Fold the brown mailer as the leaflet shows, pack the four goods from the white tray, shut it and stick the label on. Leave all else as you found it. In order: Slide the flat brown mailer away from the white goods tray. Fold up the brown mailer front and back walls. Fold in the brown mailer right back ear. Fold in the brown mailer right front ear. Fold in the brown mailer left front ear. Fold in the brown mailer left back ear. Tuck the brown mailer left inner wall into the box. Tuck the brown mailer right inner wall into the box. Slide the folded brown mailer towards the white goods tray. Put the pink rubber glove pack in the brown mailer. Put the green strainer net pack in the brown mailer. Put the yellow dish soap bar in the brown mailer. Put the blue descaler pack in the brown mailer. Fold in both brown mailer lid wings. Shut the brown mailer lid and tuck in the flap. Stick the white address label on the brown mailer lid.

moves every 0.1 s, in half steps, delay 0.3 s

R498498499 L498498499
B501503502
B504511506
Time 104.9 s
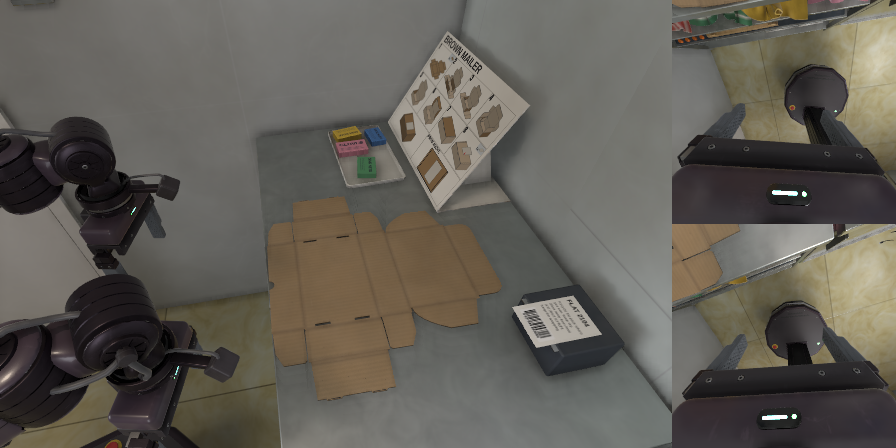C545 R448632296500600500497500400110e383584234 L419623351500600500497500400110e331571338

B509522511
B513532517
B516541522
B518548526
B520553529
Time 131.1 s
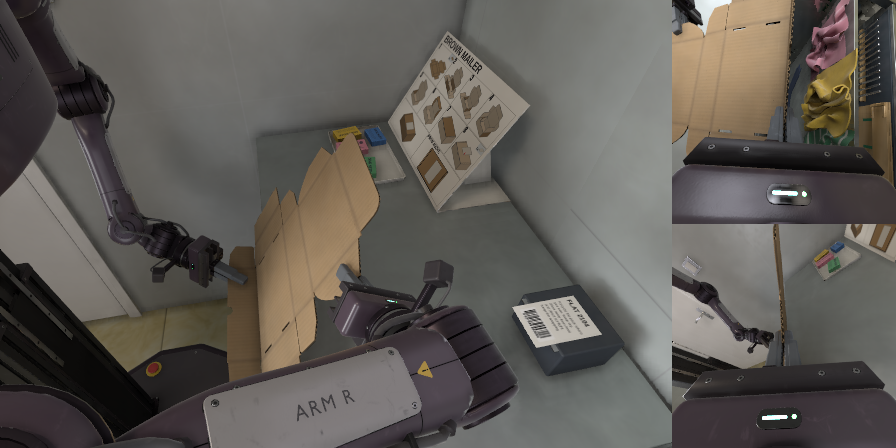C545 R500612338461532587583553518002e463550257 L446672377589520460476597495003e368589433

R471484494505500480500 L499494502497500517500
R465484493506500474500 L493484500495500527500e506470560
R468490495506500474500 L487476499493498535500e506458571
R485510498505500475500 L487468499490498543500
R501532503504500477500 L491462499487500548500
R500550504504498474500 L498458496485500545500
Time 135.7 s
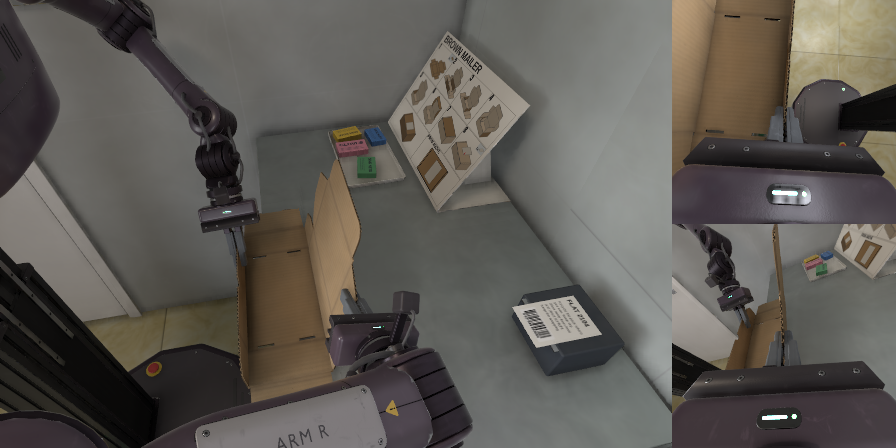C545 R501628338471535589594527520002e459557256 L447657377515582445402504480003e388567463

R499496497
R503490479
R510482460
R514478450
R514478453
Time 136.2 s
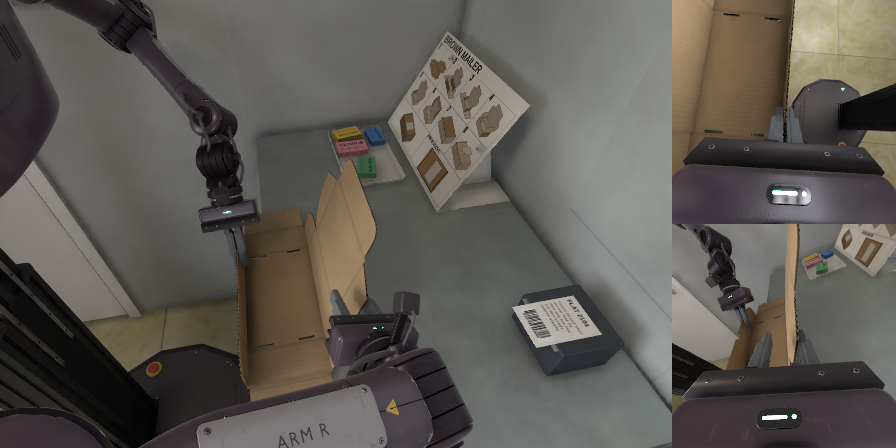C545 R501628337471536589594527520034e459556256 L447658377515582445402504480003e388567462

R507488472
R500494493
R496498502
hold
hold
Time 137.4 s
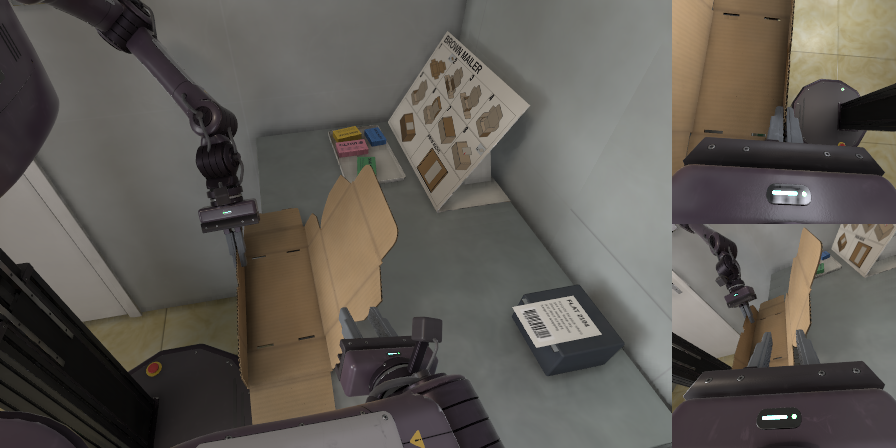C545 R504623327471536589594527520034e460551254 L446658377515582445402504480003e388567462

R501550491482512499483
R499578486475520499500
R503598483467526497475
R503608479463528496500
R504604481464528497494
R496584500470522499500
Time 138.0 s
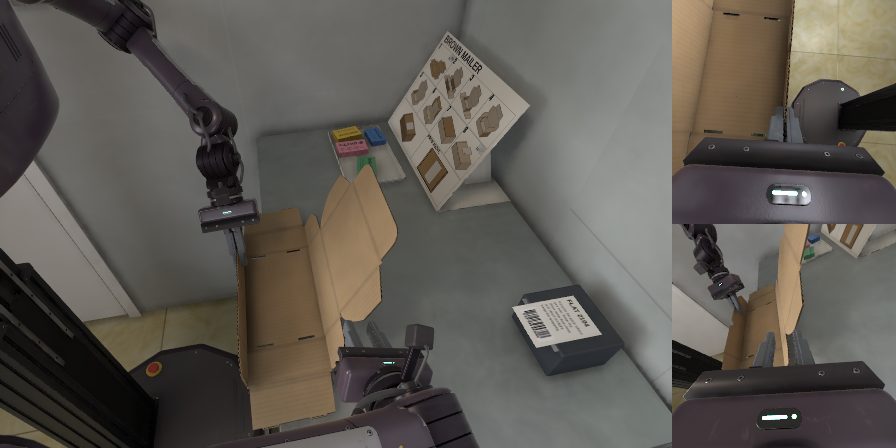C545 R505637325481549585596528505011e455557251 L446658377515582445402504480003e388567462

R486562520478516498500
R478532533488514500500
R467508536497516505500
R463490522499522509500
R460484509500528512500e461496460
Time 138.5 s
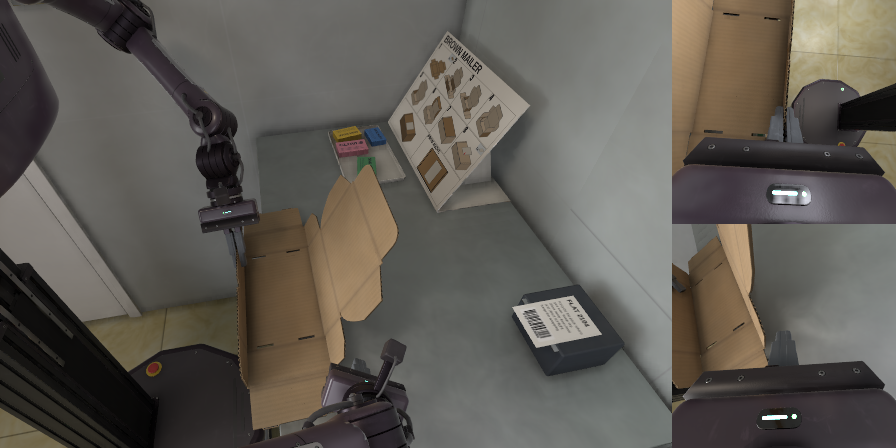C545 R504660325498570571594525478000e449564251 L446658377515582445402504480003e388567462

R460484509502532513500
R463486508503532514500
R466486510503532514500
R469488509503532514500
R469490512503532514500
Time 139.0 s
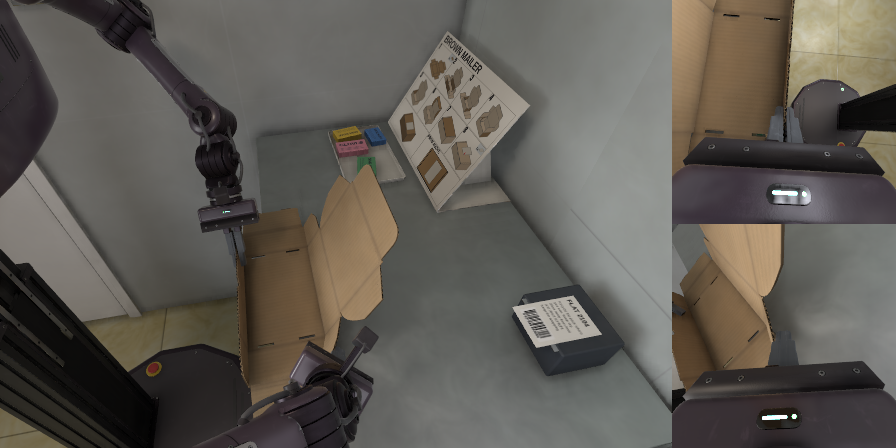C545 R495657329509571570583533456000e438564242 L446658377515582445402504479003e388567463

R471492513503532514500
R475494515504532512500
R475496518504530512500
R476496528504526509500
R477496538503520507500
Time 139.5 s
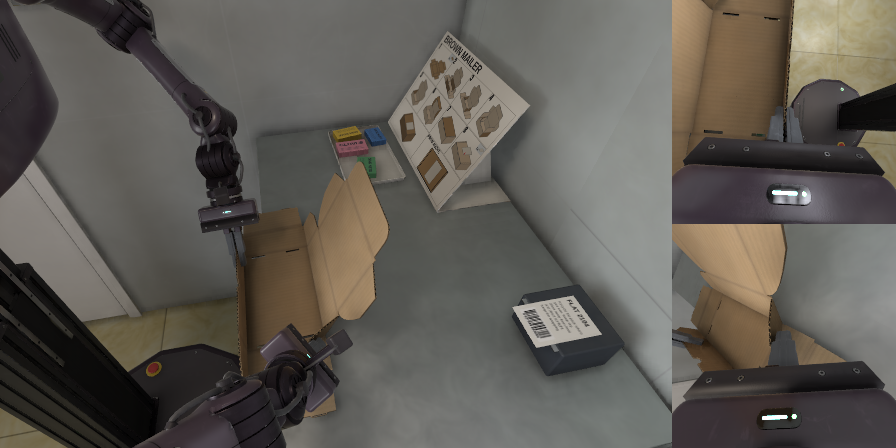C545 R487654332521571568561544434000e429565237 L446658377515582445402504480003e388567462

R485498552501510505500
R497502559
R510506553
R519510539
R519508530
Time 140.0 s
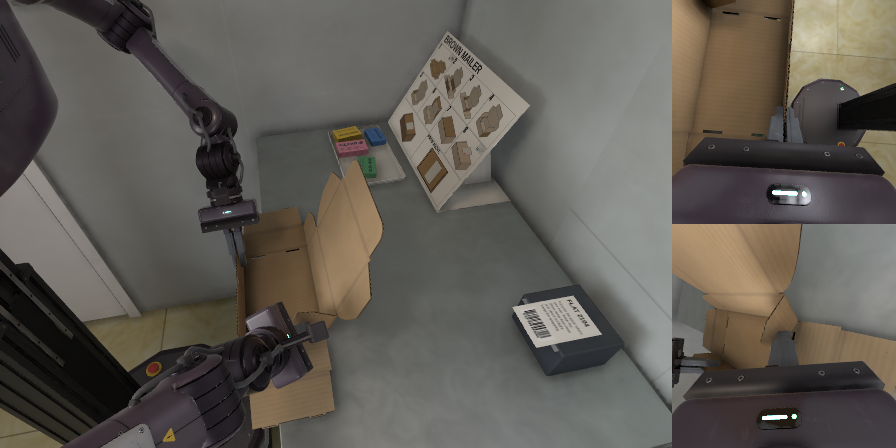C545 R483654342528571565545550426000e427571241 L446658377515582445402504479003e388567462

R514504520
R508502510
hold
hold
R498498499
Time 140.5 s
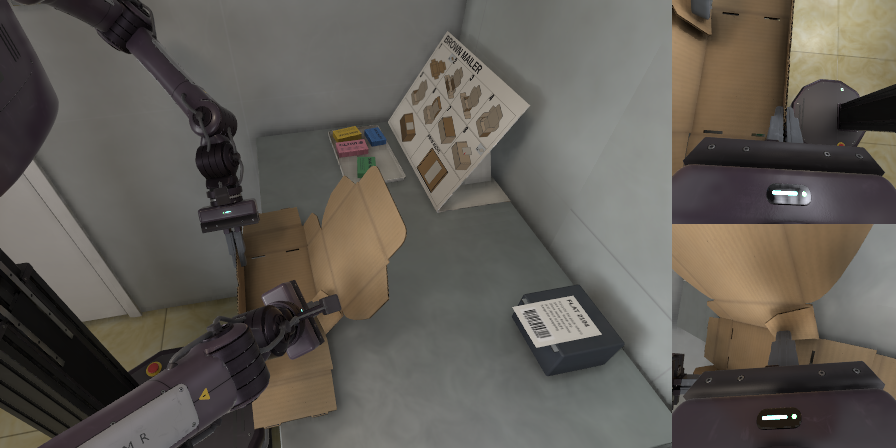C545 R487656351528571565545550426000e430575248 L446658377515582445402503479003e388567462

R497498498
R489494487e501488487
R482492471
R478490452
R475490436
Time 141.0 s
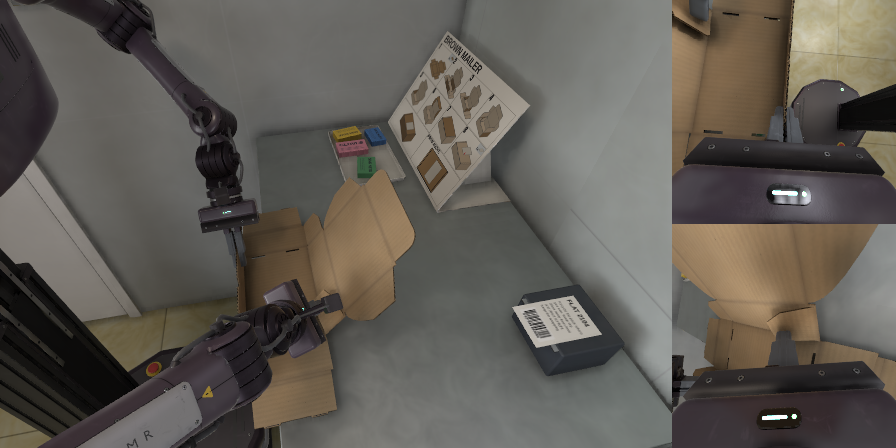C545 R487656351528571565545550426000e430574247 L446658377515582445402504479003e388567462

R486492429498492496500
R495498434495484492500
R492500451492472490500
R483500466487462487500
R479500473484458484500
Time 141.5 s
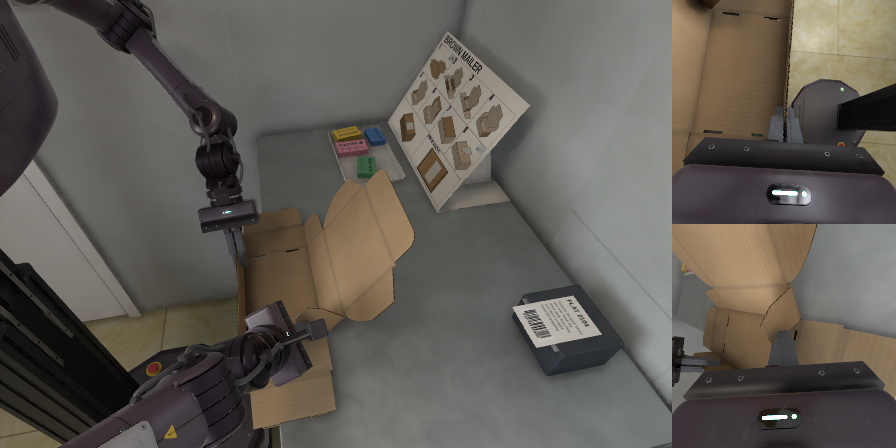C545 R483654334526571565550547428000e427565236 L446658377515582445402504479003e388567462

R473502475482454483500
R473502475482452483500
R476500474482452483500
R473500475481450484500
R473500472481450484500
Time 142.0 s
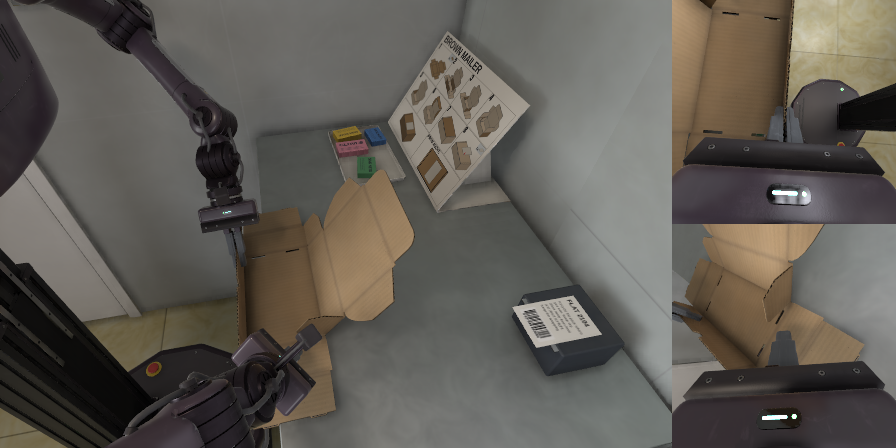C545 R478654326513577562579530446000e430558233 L446658377515582445402504479003e388567462

R475502471482452483500
R474502473484454484500
R475502476485460486500
R468502476487466487500
R444508473490474489500
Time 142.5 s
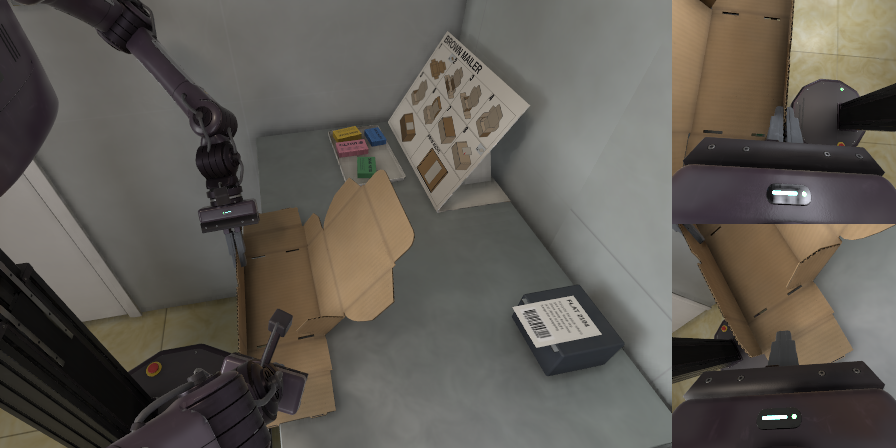C545 R471655318499586551598510485000e433554232 L446658377515582445402503479003e388567462

R420512478494482494500
R428510504497490498500
R457504533e505512508
R495500548
R526498546
